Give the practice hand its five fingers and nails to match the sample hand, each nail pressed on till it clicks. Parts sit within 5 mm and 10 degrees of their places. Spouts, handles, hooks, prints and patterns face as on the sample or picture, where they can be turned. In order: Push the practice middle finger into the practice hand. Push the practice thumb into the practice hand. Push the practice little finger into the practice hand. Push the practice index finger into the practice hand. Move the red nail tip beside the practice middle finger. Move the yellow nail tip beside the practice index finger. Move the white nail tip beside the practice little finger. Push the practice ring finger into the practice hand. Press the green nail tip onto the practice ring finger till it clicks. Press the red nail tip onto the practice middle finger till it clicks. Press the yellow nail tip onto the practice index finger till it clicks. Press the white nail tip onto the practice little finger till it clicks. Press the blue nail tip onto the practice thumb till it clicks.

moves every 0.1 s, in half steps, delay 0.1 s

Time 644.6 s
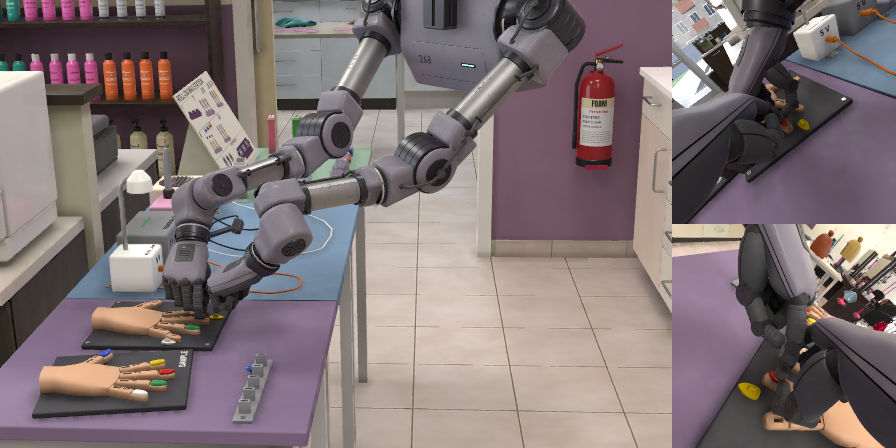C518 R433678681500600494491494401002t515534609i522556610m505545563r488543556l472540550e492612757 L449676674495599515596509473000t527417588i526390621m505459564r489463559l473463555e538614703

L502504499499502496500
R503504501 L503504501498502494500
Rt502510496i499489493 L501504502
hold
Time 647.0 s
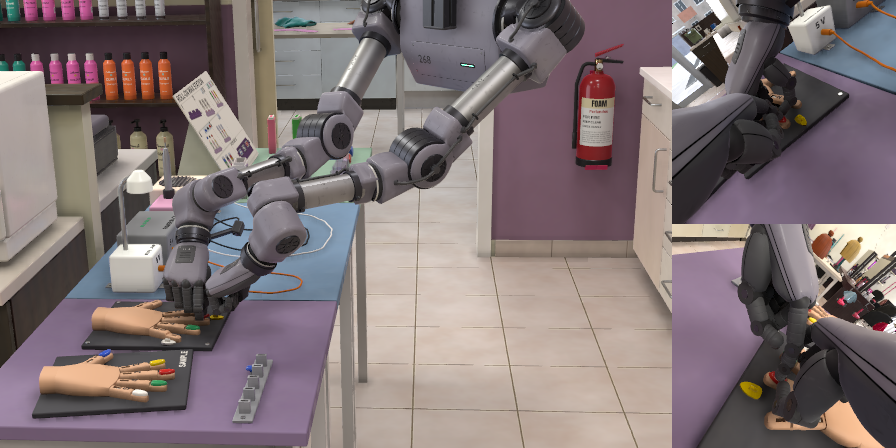C518 R433679681500600494491494401002t515533609i522556610m505545563r488543556l472540550e492613757 L450677674502599513596502471000t527417588i527386619m505459564r489463559l473463555e536611702

L508514504
L508514504499500492500
R508510504 L509516503499500490500
L509518503497500490500
hold
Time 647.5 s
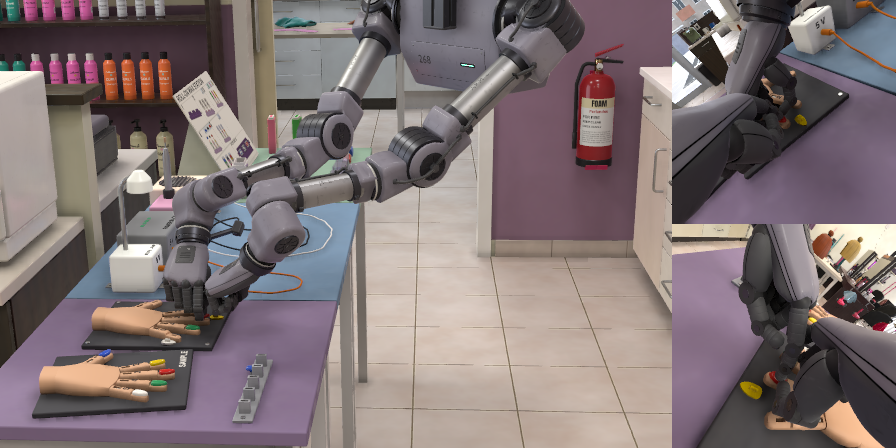C518 R433679681500600494491494401002t515533609i522556610m505545563r488543556l472540550e492613757 L450677674503599514596501471000t527417588i527386619m505459564r489463559l473463555e535610702

R509510503 L510518505497500490500
hold
R508506504
hold
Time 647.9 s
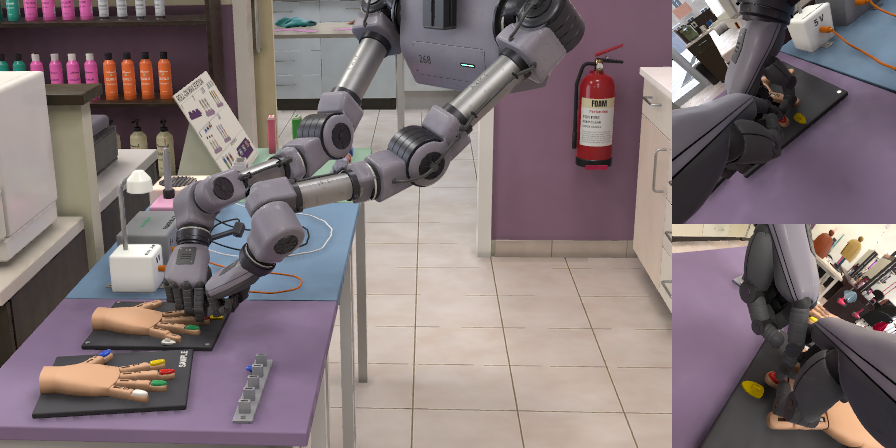C518 R433680681500600494491494401001t514534609i522556610m505545563r488543556l472540550e493613758 L450677673504599513596500471000t527417588i527385619m505459564r489463559l473463555e535610702

hold
R505504503t504510495i499488492 L506510505499498498500
R503502501 L504506505502496506500
Rt504510496 L501500504503496510500
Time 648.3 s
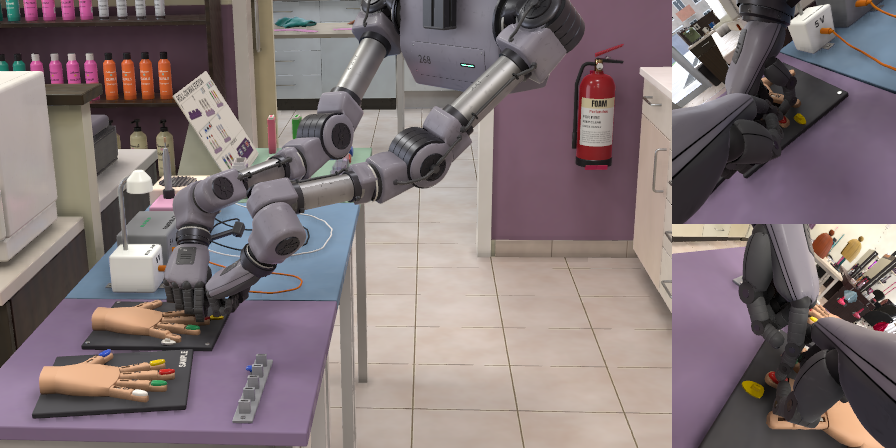C518 R433680681500600494491494401002t515534609i522556610m505545563r488543556l472540550e492612757 L450677674500599514596504472000t527417588i527387620m505459564r489463559l473463555e537612702

R500500500 L498494501503498510500
L502486499502500506500
L508482499501500502500
L506488500
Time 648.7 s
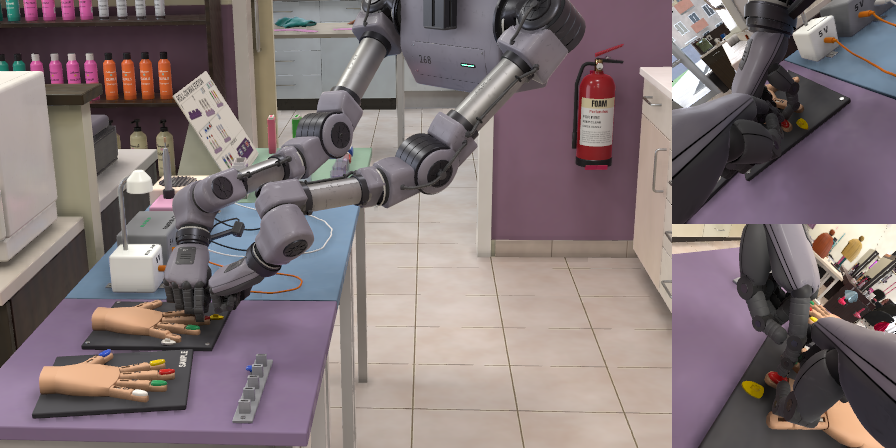C518 R433680681500600494492494401002t515533609i522556610m505545563r488543556l472540550e492612757 L451675674495599516596509473000t527417588i526390621m505459564r489463559l473463555e539615703

R500500500
hold
hold
Rt502505498i500494497
Rt499500500i500499500
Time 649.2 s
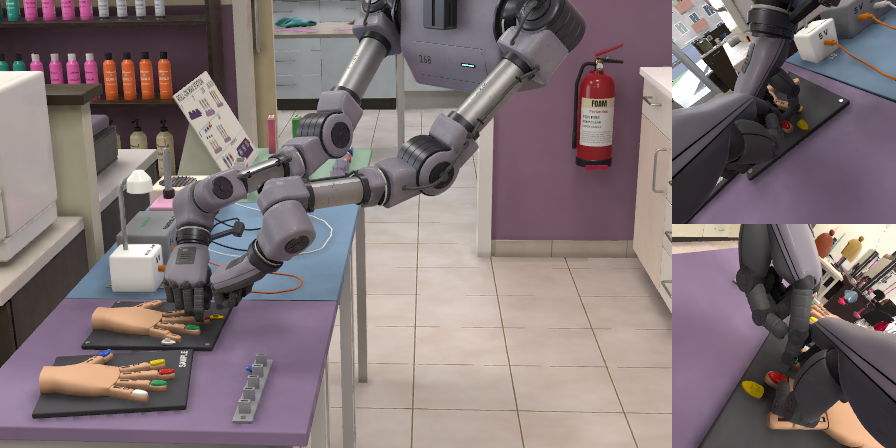C518 R433680681500600494491494401002t515533609i522556610m505545563r488543556l472540550e492612757 L451674674495599516596509473000t527417588i526390621m505459564r489463559l473463555e539615704

Rt500499500i500501500
hold
Rt500498500i500502500
Rt500498500i500502500
Rt500495500i500505500m500500501
Rt501495500i501507500m500499505r500498504l500499504
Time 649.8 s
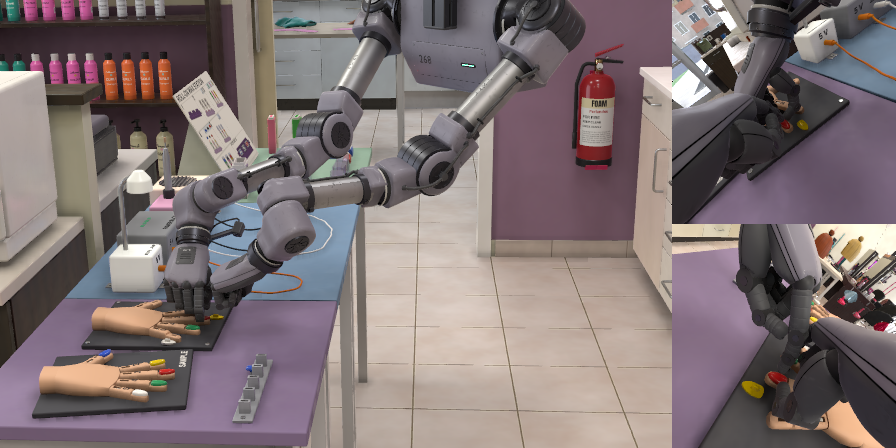C518 R433680681500600494491494401005t515531609i522558610m505545563r488543556l472540550e492612757 L451674674495599516596509473000t527417588i526390621m505459564r489463559l473463555e539615704

Rt501497499i501505499m500500506r500497506l501498506
Rt500500499m500500506r500498508l501498506
Rt500501500m500500506l500499504
Rm500499505r500500504l500499503
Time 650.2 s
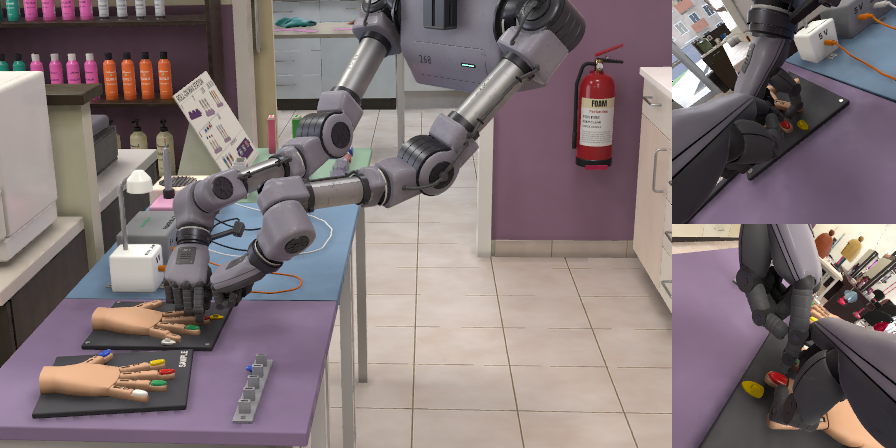C518 R433680681500600494491494401011t515528608i522564609m505544570r489540563l473538557e492612757 L451674674495599516596509473000t527417588i526390621m505459564r489463559l473463555e539615704

Rl500500502
hold
Rl500500501
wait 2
R500492500 L513486496
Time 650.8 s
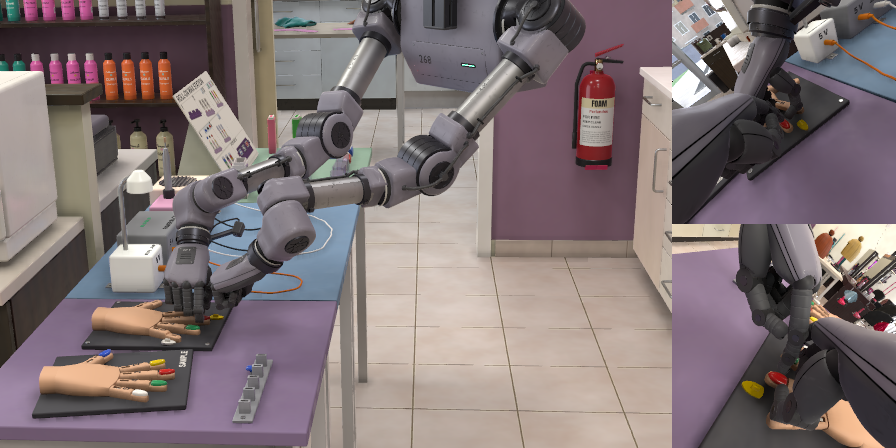C518 R433680681500600494491494401010t515529609i522564609m505543574r489540566l473537560e492612757 L451674674495599516596509473000t527417588i526390621m505459564r489463559l473463555e539615704

R498482501 L525472488500498500500
R494478502502500499500 L537464478500494500500
R488474502504500501500 L544462467499490498500
R484472501506500500500 L552464452497482499500
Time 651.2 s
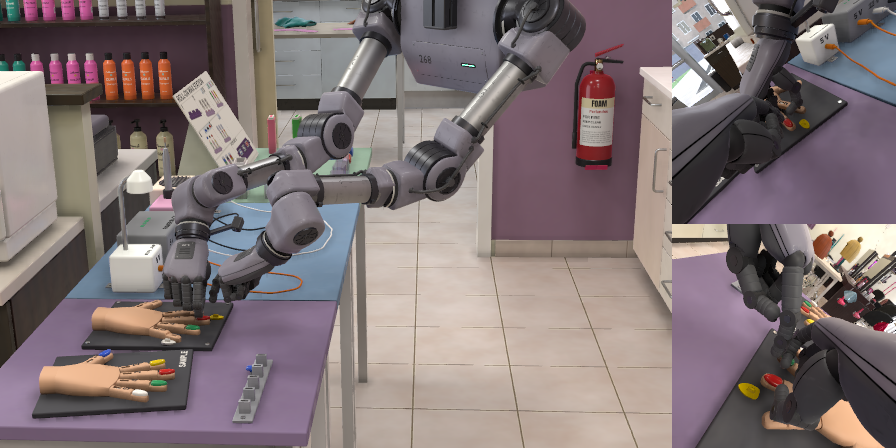C518 R432676681500600495491495400010t515529609i522564609m505543574r489540566l473537560e492612757 L457668671494599515597509476000t527417588i526390621m505459564r489463559l473463555e545621705

R484476501506500500500 L557470442498474501500
R490484501 L560474437498472501500
R498496501 L560474437497472499500
L560474437497472499500
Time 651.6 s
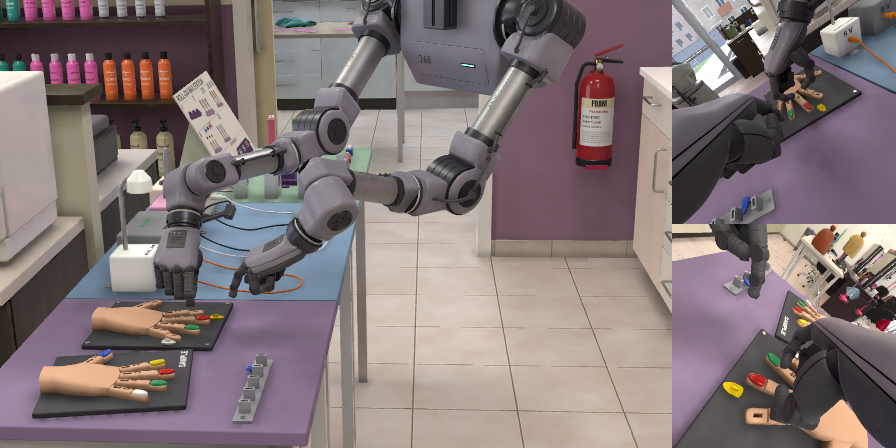C518 R429671681500600498491498400010t515529609i522564609m505543574r489540566l473537560e490610756 L469661658492599512599509494000t527417588i526390621m505459564r489463559l473463555e555627703

L559474435497472499500
L554474439497472499500
L549476442497474499500
L539482456498480501500
